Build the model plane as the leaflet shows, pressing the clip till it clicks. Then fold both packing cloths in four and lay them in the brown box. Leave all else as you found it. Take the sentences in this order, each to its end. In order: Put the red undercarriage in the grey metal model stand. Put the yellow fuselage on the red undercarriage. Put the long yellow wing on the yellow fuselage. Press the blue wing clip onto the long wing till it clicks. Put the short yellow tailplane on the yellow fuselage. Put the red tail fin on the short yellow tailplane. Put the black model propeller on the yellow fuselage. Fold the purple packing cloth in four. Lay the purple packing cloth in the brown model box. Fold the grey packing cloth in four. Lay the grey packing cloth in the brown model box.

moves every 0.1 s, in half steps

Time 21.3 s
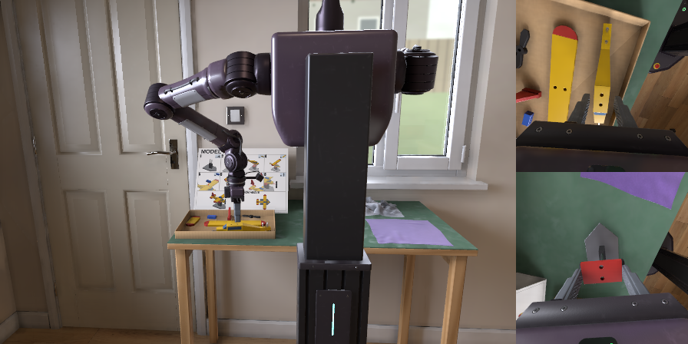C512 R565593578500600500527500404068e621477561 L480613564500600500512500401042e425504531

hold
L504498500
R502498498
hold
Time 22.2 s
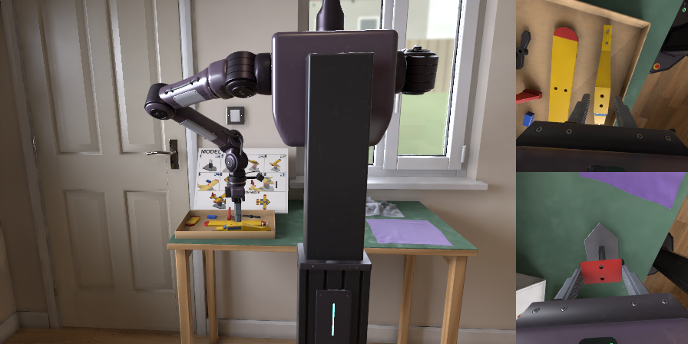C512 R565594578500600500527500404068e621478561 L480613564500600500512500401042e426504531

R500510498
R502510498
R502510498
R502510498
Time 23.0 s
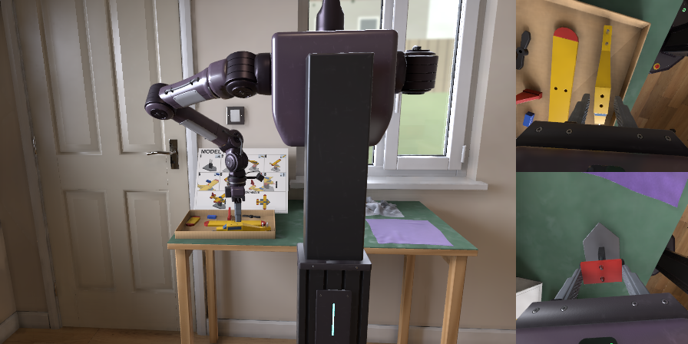C512 R565599578500600500527500404068e620482562 L480613564500600500512500401042e426504531

R502508498
R502510498
R502510498
R502510498
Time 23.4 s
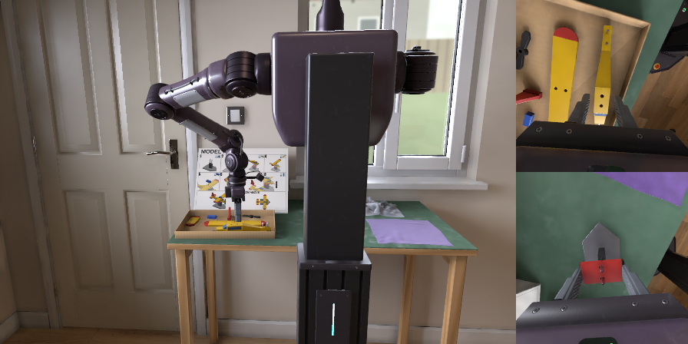C512 R565602578500600500527500404068e619483562 L480613564500600500512500401042e426504531

R502510498
R502510498
R502510498e504522500
R502510498e506524499
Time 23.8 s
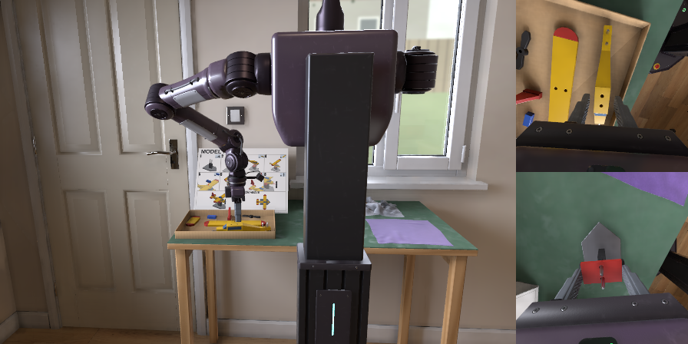C512 R565604578500600500527500404068e619486562 L480613564500600500512500401042e426504531

R502510498500500502500e506522499
R502510498e504518498
R502510498500500500500e502520498
R502510498e502522498
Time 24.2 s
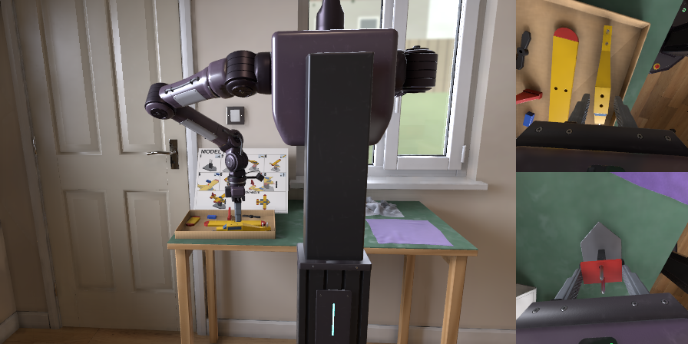C512 R565607578500600500527500404068e621490561 L480613564500600500512500401042e426504531

R502510498e502520498
R502508498
R502508498
R502510498
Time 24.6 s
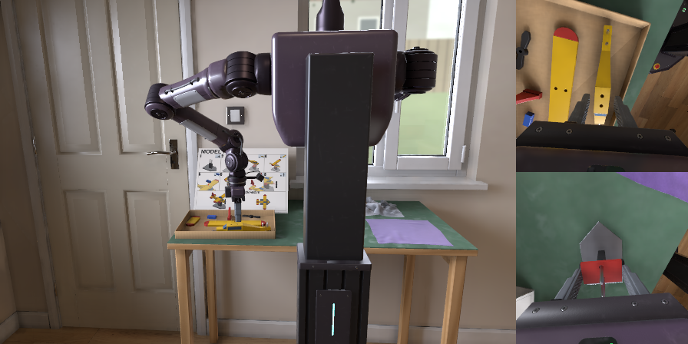C512 R565609578500600500527500404068e621493561 L480613564500600500512500401042e426504531

R502508498
hold
hold
R502500498500500500510
R502500496500500500509
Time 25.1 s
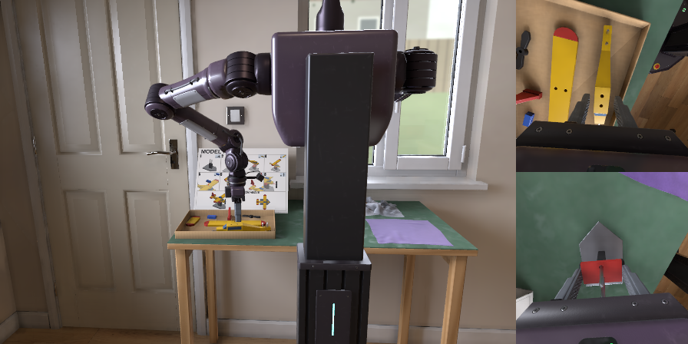C512 R565610578500600500527500404068e621494561 L480613564500600500512500401042e426504531

hold
hold
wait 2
R500498498
hold
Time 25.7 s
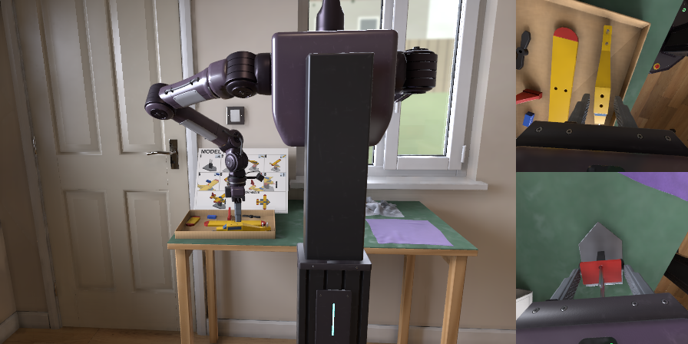C512 R565610578500600500527500404077e621494561 L480613564500600500512500401042e426504531

hold
hold
R502472498
R504442496
R519414494
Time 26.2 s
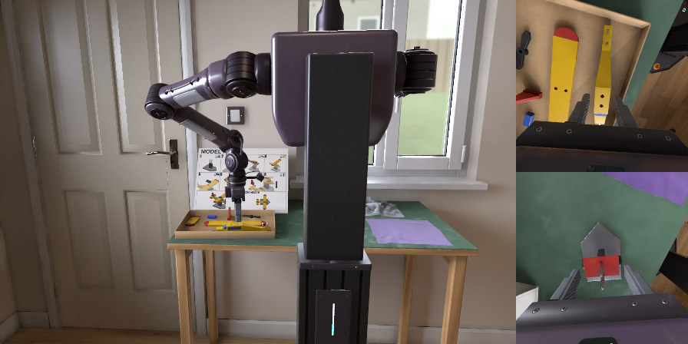C512 R566602577500600500527500404077e623490561 L480613564500600500512500401042e426504531

R535400489e550434483
R572408483e572434467
R605426474e600446446
R626448469e606460430
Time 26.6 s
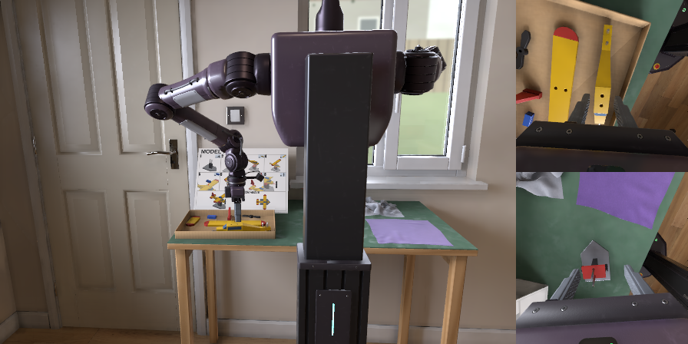C512 R583583574500600500527500404077e640477553 L480613564500600500512500401042e426504531

R630464467e607480416 L502500498
R632476467498500500500e606506402 L494510495
R634482467 L488522495500498500500
R634488467 L490532497
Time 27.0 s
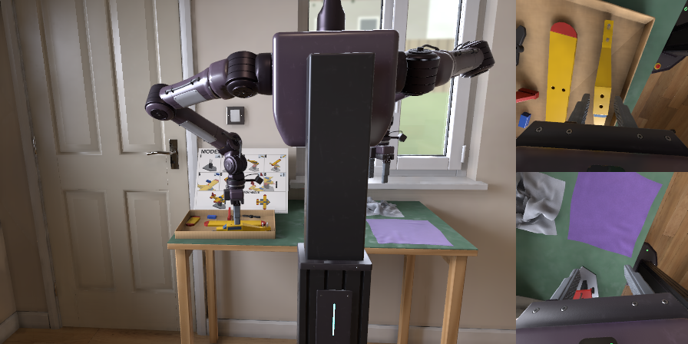C512 R612578567499600500527500404077e664476531 L479617564500600500513500401042e426505531

R632492467 L494536497
R624496468e549534390 L496532498
R613498473 L498522498500500500460
R593500477 L500512498500500500460
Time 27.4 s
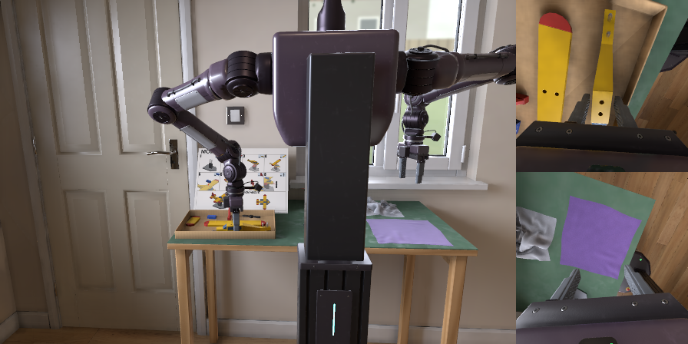C512 R639577561499600499527500404077e676482505 L478623564500600499513500401042e427508532

R566500485 L500504500500500500460
R533500491
L498498500500500500468
hold
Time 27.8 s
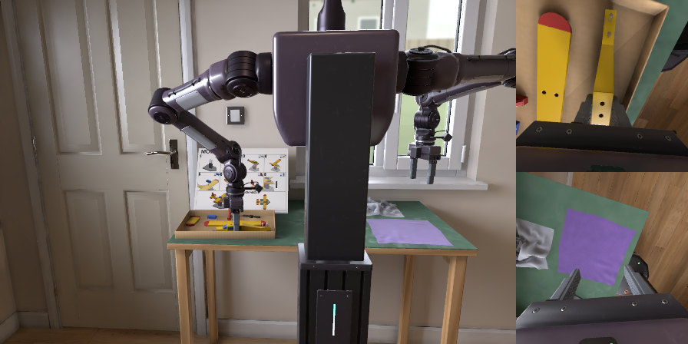C512 R645578560499600499527500404077e677484498 L478623564500600499513499401029e428508533

R498498498
hold
hold
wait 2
R498498498 L496500498
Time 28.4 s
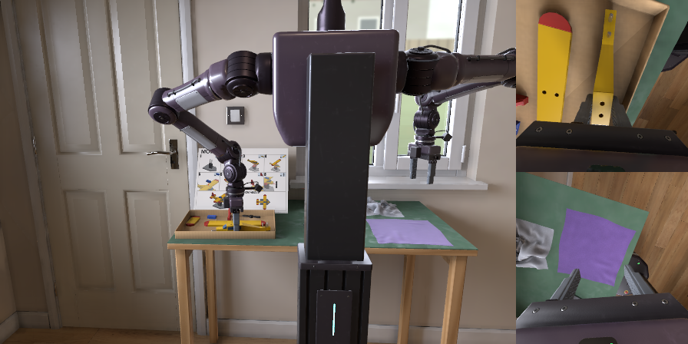C512 R645578560500600499527499404077e677484498 L478623564500600499513499401029e428508533

R496498498
L496500498
hold
hold
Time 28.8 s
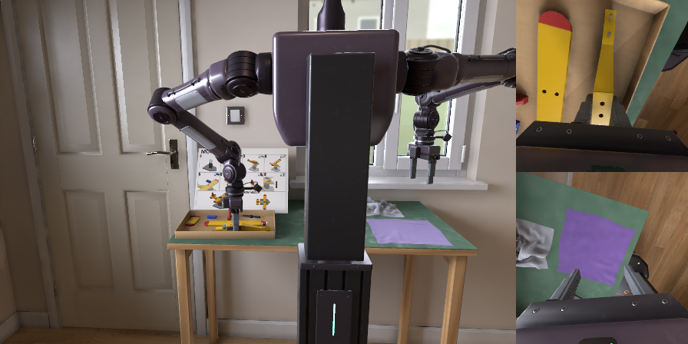C512 R645577559500600499527499404077e677484498 L478623564500600500513500401029e427508532

L498474498
L498448498500496500500
R498498498 L506428499500480500500
L514420497500460500500
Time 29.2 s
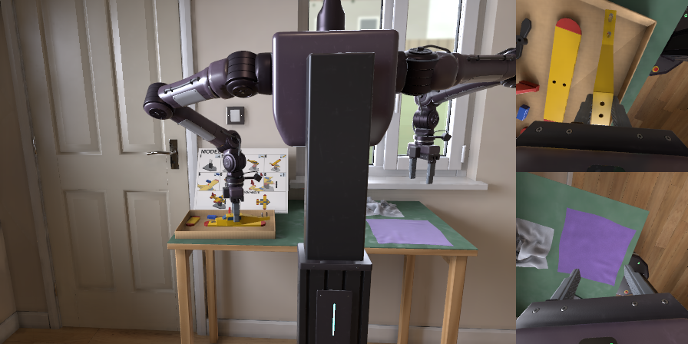C512 R644577560500600499527499404077e677484499 L479611564500600500524500403029e425504530

L526426503500442500500
L538440506500432500500
L550450507500428500500
L559456508500426500500
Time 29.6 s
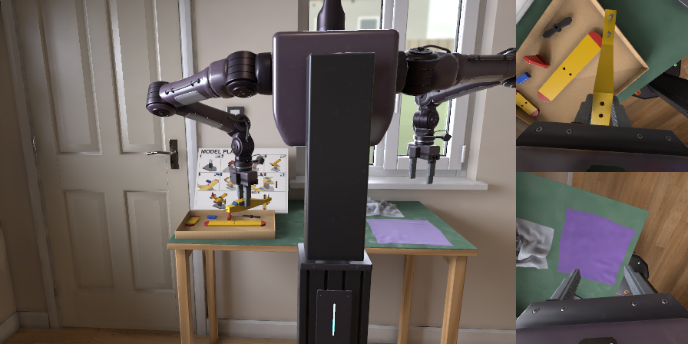C512 R644577560500600499527499404077e677484499 L488598565500600500569500427029e426503532

L565462511500426500500e539508556
L571468509500428500500e547498567
L575472510500428500500e555484574
L579474510500428500500e563474577
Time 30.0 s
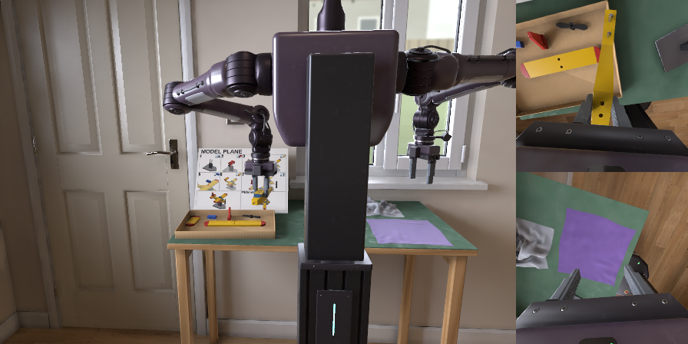C512 R644577560500600499527499404077e677484499 L502592568500600500595500468029e435502546

L581476510500428500500e573468576
L581480510500428500500e579464570
L581482512500428500500e584464563
L583484510500430500500e587466555
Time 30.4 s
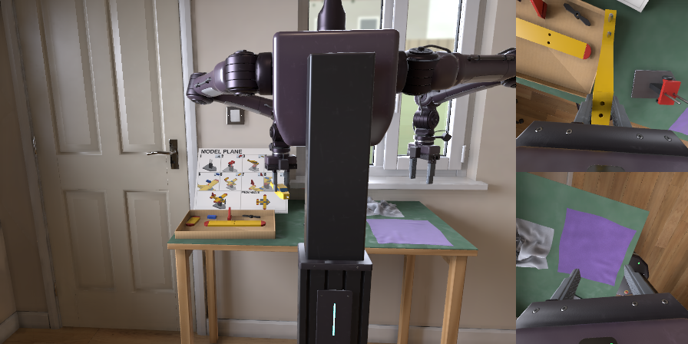C512 R645578560500600499527499404077e677484499 L522588571500600500596500528029e452494561

L583486510500428500500e590466547
L581490512500428500500e587478537
L579490512500428500500e584488529
Re499492506 L577492510500428498500e578494520
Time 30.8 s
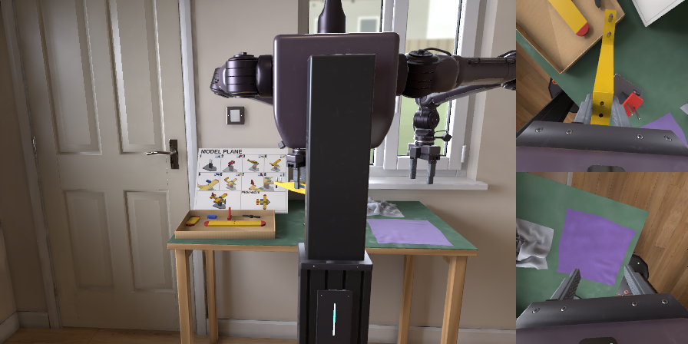C512 R645578560500600499527499404077e677486498 L541586574499600499567501574029e471489570

L573494509502428498500e571502513
Re499490508 L569498509502428498500e573498511
L563502508500428500500e572504507
L558502508500428500500e560512502
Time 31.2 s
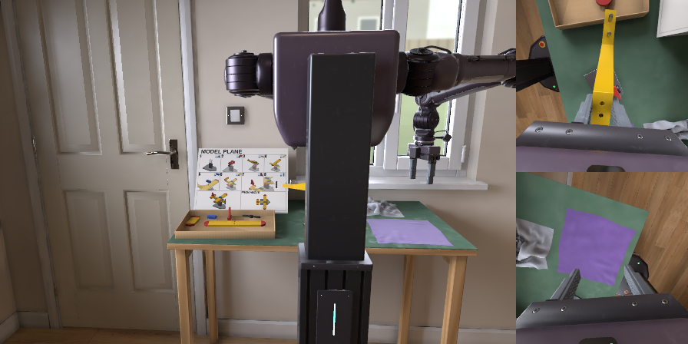C512 R645578560500600499527499404077e677484499 L556586576500600499519501598029e487489572

L548502505500426500500e550502499
Re500502504 L536510504500432500500e542506498
L520518502502454498500
L508522499502476498500
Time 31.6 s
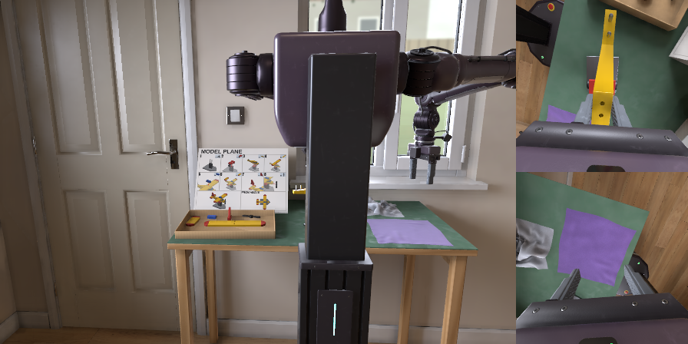C512 R645578560500600499527500404077e677484498 L564589577500600500477500597029e495492572

L502514498500490500500
hold
hold
hold
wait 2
